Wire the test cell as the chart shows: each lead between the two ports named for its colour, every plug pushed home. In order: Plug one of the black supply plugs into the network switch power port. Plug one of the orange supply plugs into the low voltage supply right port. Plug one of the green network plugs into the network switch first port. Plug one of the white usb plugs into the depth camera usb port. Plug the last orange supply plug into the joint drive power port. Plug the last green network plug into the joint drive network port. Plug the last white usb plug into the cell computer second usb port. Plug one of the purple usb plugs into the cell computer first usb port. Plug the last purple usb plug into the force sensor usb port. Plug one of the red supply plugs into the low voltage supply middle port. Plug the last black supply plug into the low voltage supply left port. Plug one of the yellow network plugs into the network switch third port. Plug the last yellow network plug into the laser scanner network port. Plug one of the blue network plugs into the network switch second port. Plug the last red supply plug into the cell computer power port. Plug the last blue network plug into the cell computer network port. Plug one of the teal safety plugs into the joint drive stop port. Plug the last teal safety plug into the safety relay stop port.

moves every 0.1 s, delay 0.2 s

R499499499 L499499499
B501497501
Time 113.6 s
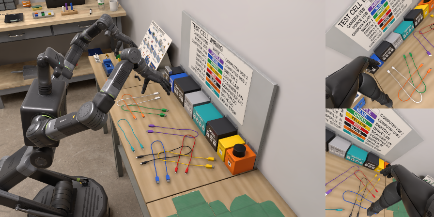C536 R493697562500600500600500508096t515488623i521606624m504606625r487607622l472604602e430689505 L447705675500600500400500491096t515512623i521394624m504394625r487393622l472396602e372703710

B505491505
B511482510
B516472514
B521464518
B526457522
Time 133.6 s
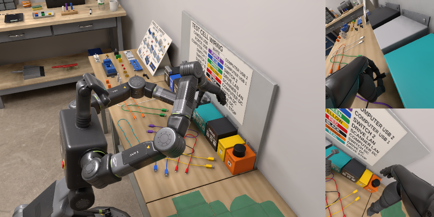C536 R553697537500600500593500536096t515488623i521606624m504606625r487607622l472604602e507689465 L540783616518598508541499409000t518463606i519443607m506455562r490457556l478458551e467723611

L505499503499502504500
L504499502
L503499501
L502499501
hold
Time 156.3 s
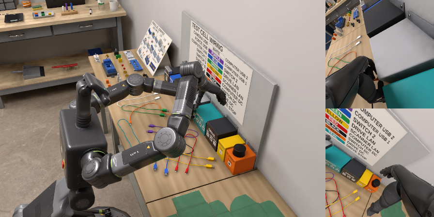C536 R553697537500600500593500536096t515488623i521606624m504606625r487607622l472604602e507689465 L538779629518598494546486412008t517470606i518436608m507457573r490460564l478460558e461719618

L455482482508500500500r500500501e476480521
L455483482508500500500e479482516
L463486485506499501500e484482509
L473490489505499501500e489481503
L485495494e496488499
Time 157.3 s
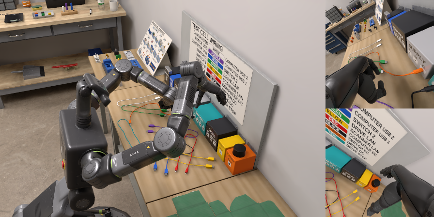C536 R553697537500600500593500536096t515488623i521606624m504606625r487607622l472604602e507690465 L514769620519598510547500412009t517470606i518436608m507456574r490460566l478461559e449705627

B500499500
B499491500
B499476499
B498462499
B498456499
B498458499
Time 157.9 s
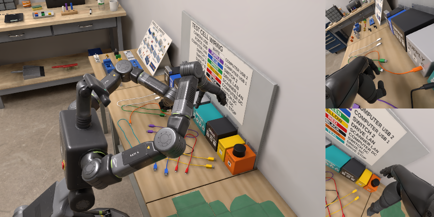C536 R554696533500600499593500536096t515488623i521606624m504606625r487607622l472604602e510690456 L515769615519598509547499412009t517470606i518436608m507456574r490460566l478461559e452705618

B498470500
B499486500
L496501507
hold
hold
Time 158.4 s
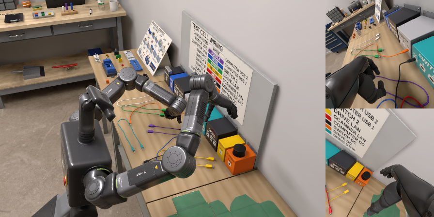C536 R560697514500600501594500535096t515488623i521606624m504606625r487607622l472604602e514689444 L521768597518598510547500412009t517470606i518436608m507456574r490460566l478461559e456705606

hold
hold
hold
hold
hold
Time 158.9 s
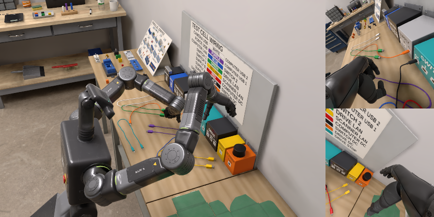C536 R560697516500600500594500535096t515488623i521606624m504606625r487607622l472604602e514690444 L521769598518598510547500412009t517470606i518436608m507456574r490460566l478461559e456705606

hold
hold
hold
Lt501503505i499496506
Lt501514514i497483515
Lt500527518i496468516
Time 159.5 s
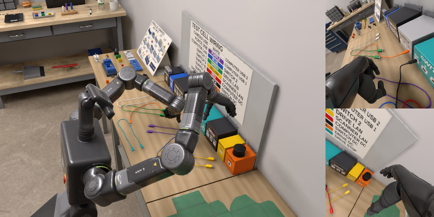C536 R560697516500600500594500535096t515488623i521606624m504606625r487607622l472604602e514690444 L521769599518598510547500412010t517471607i517435609m507456574r490460566l478461559e456705606

Lt500535512i499465509
Lt499528503
Lt498516499i502490499
hold
hold
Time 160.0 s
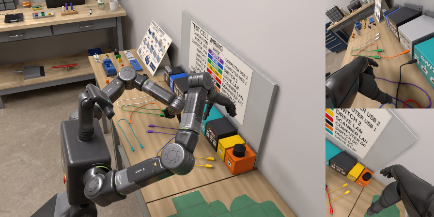C536 R560697516500600500594500535096t515488623i521606624m504606625r487607622l472604602e514690444 L521769599518598510547500412069t517510624i515395624m507456574r490460566l478461559e456705606

L497499502500501499500t499494501i500502500
L495499504501503499500t499488501i499506501
L492499508501505499500t499485501i499511501
L490499511501507498500t500488500i500509500
L489500514501508497500t500489500
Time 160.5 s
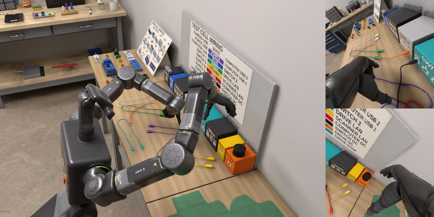C536 R560697516500600500594500535096t515488623i521606624m504606625r487607622l472604602e514690444 L519769600520598510544500410055t515500625i515404627m507456574r490460566l478461559e454705608

L489500514501508497500t500488500i500507499
L489499514501508498500t500487500i500509500
L489499513501508498500t500489500i500510500
L488500513501508497500t500491500i500511500
L488500513501508497500t500492500i500511500
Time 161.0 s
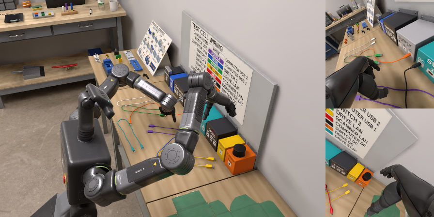C536 R560697516500600500594500535096t515488623i521606624m504606625r487607622l472604602e514690444 L515769607525596508531500405030t515482625i515418626m507456574r490460566l478461559e444705616

L488500514501508497500t500493500i500512500e476500512
L489499513501508497500t501492498i501511498m500500499r500500499
L489500513500508497500t501500500i500503500m499500500r500501500
L489499513500508497500t501495499i501507499r500500499
L489500514501508498500t501483495i502518494m500500498r500500498l501500498
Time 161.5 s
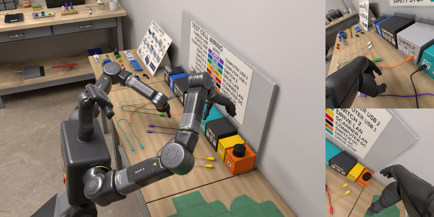C536 R560697516500600500594500535096t515488623i521606624m504606625r487607622l472604602e514690444 L509770614531595505518500402012t515472624i516434625m506456574r490460566l478461559e431707622

L489500514501508498500t500498499i500503499m500500501r500499500l501500500
L489500513500509497500t499506502i498493502m500500501r500500501
L489499513500508497500t499511503i498488504
L488499513500508497500l500500501
L489499513500508497500
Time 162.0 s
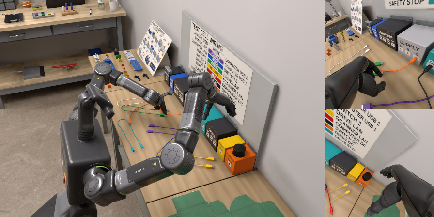C536 R560697516500600500594500535096t515488623i521606624m504606625r487607622l472604602e514690444 L504770621536593501503500400011t515472624i515435625m506456574r490460566l479461559e417711627

L489500513500508497500
L489500513500508497500
L489500513500508497500
L489499513500508497500
L489499514500508497500
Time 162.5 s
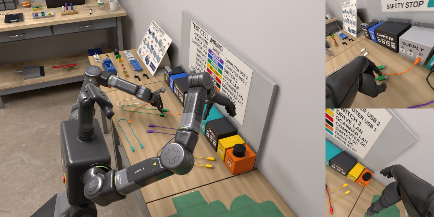C536 R560697516500600500594500535096t515488623i521606624m504606625r487607622l472604602e514690444 L499771628540592495490500401013t515473624i515434626m506456574r490460566l479461560e403717629

L489499514500508497500
L490499513500508497500
L490499512500508497500
L492499510500506498500
L493499507500504499500
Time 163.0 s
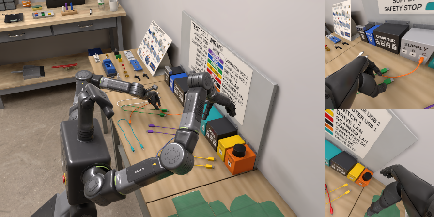C536 R560697516500600500594500535096t515488623i521606624m504606625r487607622l472604602e514690444 L495771635543590489476500403013t515473624i515434626m506456574r490460566l479461560e389724629

L497499503500502499500
hold
L499499499
hold
hold
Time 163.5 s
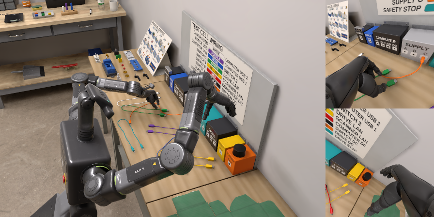C536 R560697516500600500594500535096t515488623i521606624m504606625r487607622l472604602e514690444 L493771637544589488472500404013t515473624i515434626m506456574r490460566l479461560e386727629

hold
L503500495
L507502490500499501500
L511506486500498501500
L512509485500498501500
L509515489
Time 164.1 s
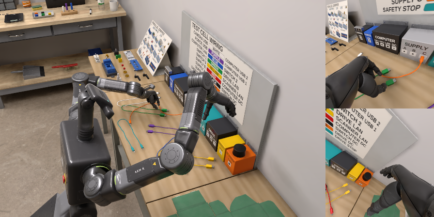C536 R560697516500600500594500535096t515488623i521606624m504606625r487607622l472604602e514690444 L495772635543589488473500404013t515473624i515434626m506456574r490460566l479461560e390725629

L504518494500499500500
L500519499
L499517502
L501512506
L502508509
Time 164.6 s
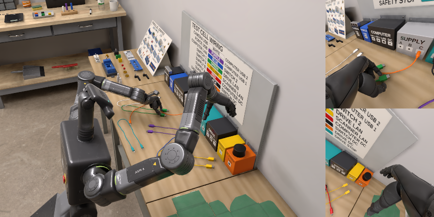C536 R560697516500600500594500535096t515488623i521606624m504606625r487607622l472604602e514690444 L498780632543590489475500403013t515473624i515434626m506456574r490460566l479461560e394725630

L502506508
L501507504
L500507501
L500505499
hold
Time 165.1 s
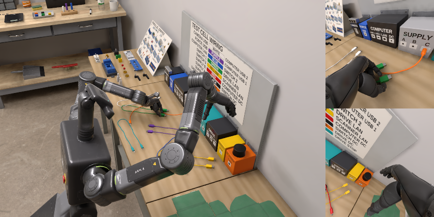C536 R560697516500600500594500535096t515488623i521606624m504606625r487607622l472604602e514690444 L499785635543590489475500403013t515473624i515434626m506456574r490460566l479461560e395725630

hold
L499499499t500497500i500504500
Lt500495500i500506500
hold
Lt500496500i501506500
Lt500496500i501506500
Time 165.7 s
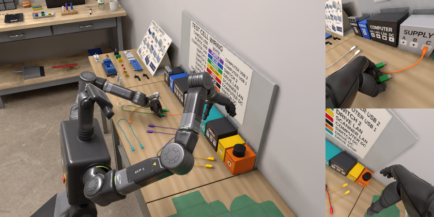C536 R560697516500600500594500535096t515488623i521606624m504606625r487607622l472604602e514690444 L499787635543589489475500403008t515470624i515438626m506456574r490460566l479461560e395726630

Lt499500500i501502499
Lt501485495i502516494m500500498r500500499l500500499
Lt503471488i505529486m500500497r500500497l500500497
Lt503474489i505525488m500500497
L500497499t501482494i503518493m500500497r500500497l501500497
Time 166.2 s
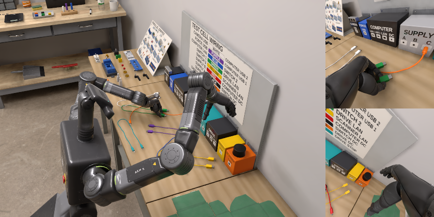C536 R560697516500600500594500535096t515488623i521606624m504606625r487607622l472604602e514690444 L499787636543589489475500403004t515468624i516442625m506456573r490460566l479461559e395726630

L500495499m500500497r500500497l501499498
L500490499m500500497l501499498
L499485499m500500497r500500497l500500498
L500477499
L500473499t502482494m500500497r500499497l500500498
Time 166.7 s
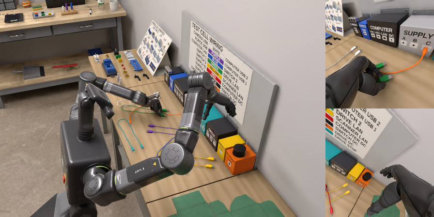C536 R560697516500600500594500535096t515488623i521606624m504606625r487607622l472604602e514690444 L499785636543590489475500403003t515467624i516442625m506456569r490460561l479460555e395725630

L500475499
L499481499m500500497r500499498l500499498
L499489499
Lm500500497r499499498
hold
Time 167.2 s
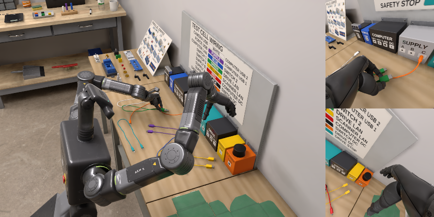C536 R560697516500600500594500535096t515488623i521606624m504606625r487607622l472604602e514690444 L499775636543589489475500403003t515467624i516442625m506456565r491459558l479459552e393724630

Lm500499499r499499499l500499499
hold
hold
L506498492500496500500
L514497484500492500500
L524495472500487500500
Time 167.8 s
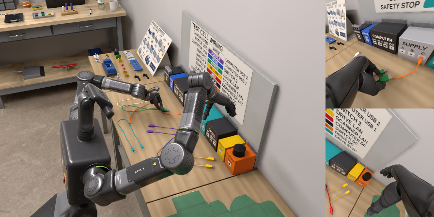C536 R560697516500600500594500535096t515488623i521606624m504606625r487607622l472604602e514690444 L499774636543589489475500403004t515467624i516442625m506455563r490458556l478458551e395724630

L531495465500482500500
L536494461500480500500t503480493i503519492r500499500
L536494460500479500500t504476490i505523489
L536494460500479500500t504472488i505527487e574485475
L536494460500479500500t504468485i506530484e572487468
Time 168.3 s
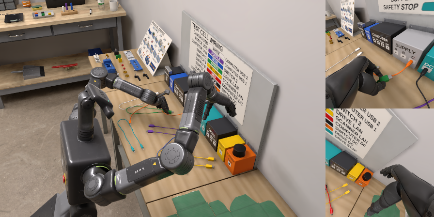C536 R560697516500600500594500535096t515488623i521606624m504606625r487607622l472604602e514690444 L513773622545589500502499400004t515467624i516442625m506455563r490458556l478458551e424716627

L535496463500480500500t505465483i507533481e565493465
L534498468500482500500t506462480i508537478e557500464
L530506481500488500500e542506471
L526511493500494499500
L518512502500498499500
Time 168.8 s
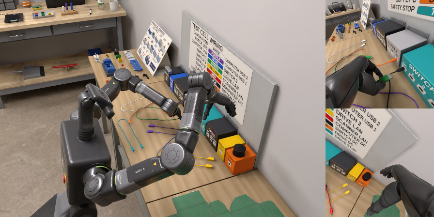C536 R560697516500600500594500535096t515488623i521606624m504606625r487607622l472604602e514689444 L530772605542590515534499406003t516466624i516442625m506455563r490457556l478458551e454714611

L513509504t505466482i508534480m500500499
Lt504469485i506531483r500499499
Lt503477491i505524489l500500499
Lt502483494i503517493m500500499
hold
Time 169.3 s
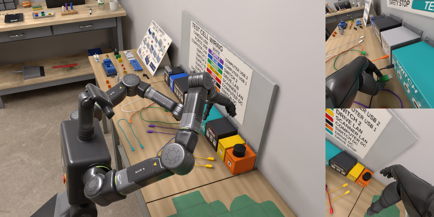C536 R560697516500600500594500535096t515488623i521606624m504606625r487607622l472604602e514689444 L538777605542589516537499407003t516466624i516442625m506455562r490457556l478458551e459717608

L500499500
hold
hold
hold
hold
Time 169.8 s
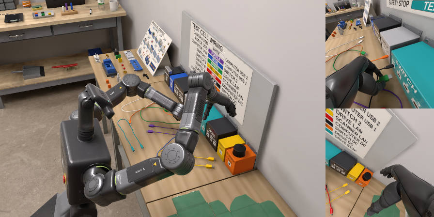C536 R560697516500600500594500535096t515488623i521606624m504606625r487607622l472604602e514689444 L538777606542589516537499407004t516467624i516442625m506455562r490457555l478458550e459717608

hold
hold
hold
L502499500
L505501501501500499500
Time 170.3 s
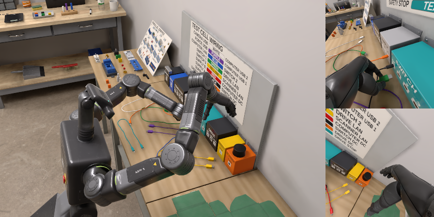C536 R560697516500600500594500535096t515488623i521606624m504606625r487607622l472604602e514689444 L538777605542589516537499407004t516467624i516442625m506455562r490457555l478458550e459717608

L509502502
L511503503502501499500
L510501504
L508500503501501499500
L506499502
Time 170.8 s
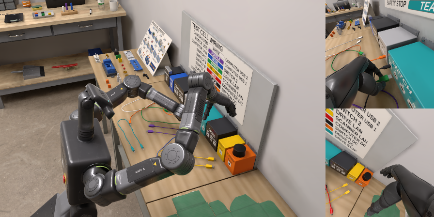C536 R560697516500600500594500535096t515488623i521606624m504606625r487607622l472604602e514689444 L542778607543589517537500407004t516467624i516442625m506455562r490457555l478458550e461719606

L504499501
hold
Lt504481493i504520491m500500501l501500501
Lt504477491i505524489
Lt504473489i505528487
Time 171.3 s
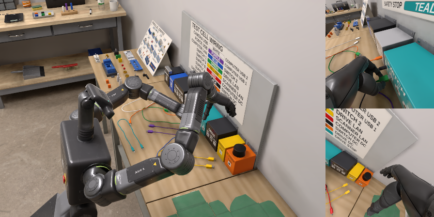C536 R560697516500600500594500535096t515488623i521606624m504606625r487607622l472604602e514689444 L544778608544588517536500407003t515467624i516441625m506455562r490457555l478458550e462719605

Lt504469486i505531484
Lt505466483i507534481
Lt506463481i508537478
L502499500
L505499499500499500500
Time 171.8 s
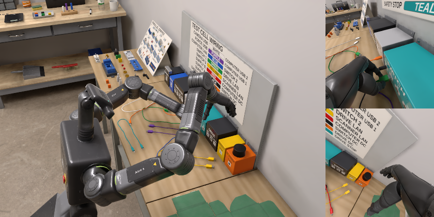C536 R560697516500600500594500535096t515488623i521606624m504606625r487607622l472604602e514689444 L544778608544588517536500407002t515466623i516442625m506455562r490456555l478458551e462719605

L508499498500497499500
L510499498500497499500
L510499497500497499500
L511499497500498499500
L512500498
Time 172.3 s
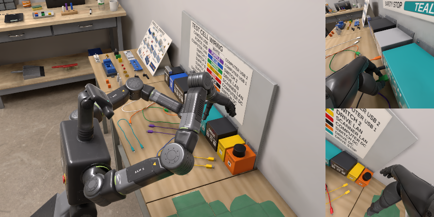C536 R559696516500600500594500535096t515488623i521606624m504606625r487607622l472604602e514689444 L546778608543588519540500408002t514465623i516441625m506455562r490456555l478458551e465720602

L512500499t509467483i509540477
hold
L506499497500501499500t508468482
L506499498
hold
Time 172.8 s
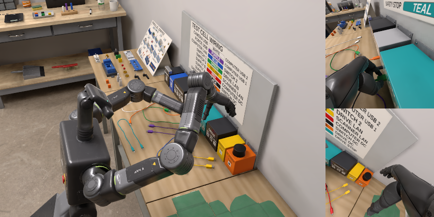C536 R559697516500600500594500535096t515488623i521606624m504606625r487607622l472604602e514690444 L548778608542588520542500409000t511462622i515438626m506455562r490456555l478458551e467721600

hold
Lt509470484i509543475
hold
L504499498
L503499499500501500500e503497497
L502499499
L501499499500500500500t508477490i507535484
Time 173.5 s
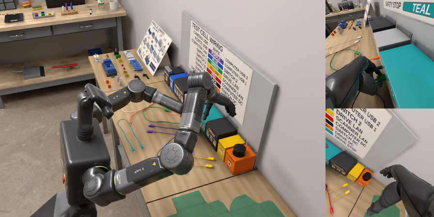C536 R559697516500600500594500535096t515488623i521606624m504606625r487607622l472604602e514690444 L548778608542588520542500409000t510460621i515437626m506455562r490456555l478458551e467721599

Lt503492497i502513496
L502499499t499500500i500499500
L502499499t500501500i500498500
Lt500501500i500499500
Lt501502500i500499500
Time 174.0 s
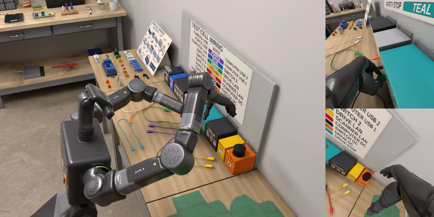C536 R560697516500600500594500535096t515488623i521606624m504606625r487607622l472604602e514690444 L549778608542589520543501410002t509462622i515434626m506455562r490456555l478458551e467720599

Lt500504500i500498500
Li500498499
Lt500502500
Lt502503501i500501500m500501503r500502502l500501502
Lt503505502i500502500m500502507r500501504l500501503
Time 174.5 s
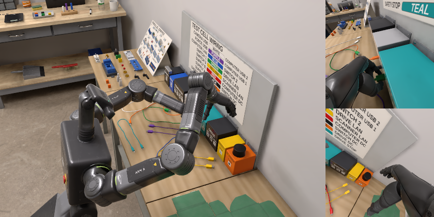C536 R560697516500600500594500535096t515488623i521606624m504606625r487607622l472604602e514689444 L549778608542588520542501409007t510466622i515431626m506455562r490456555l478458551e467720599

L498496500t504505502m500502507r500502507l501502506
L496492499t503504502i500502500m500500505r500500504l500501504
L492486497m500499504r500500502l500500503
L488482495m500499503r500500502l500500502
L481479493
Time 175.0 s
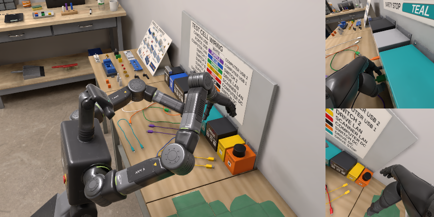C536 R560697516500600500594500535096t515488623i521606624m504606625r487607622l472604602e514690444 L548776608542589520542501409011t514471624i515433626m507456570r490458562l478460556e466719600

L474480491m500500502r500500502
L469480489t501500500r500500502l501500501e483484513
L468481488499500500500
L474484490m500500501r500501501
L481489493r500501501l500501501
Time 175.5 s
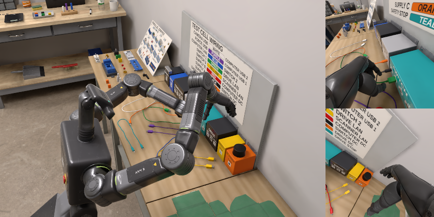C536 R560697516500600500594500535096t515488623i521606624m504606625r487607622l472604602e514689444 L537767603542588520542500409012t515472625i515434626m507456573r490458564l479460558e458712606

L490494496
hold
hold
hold
hold
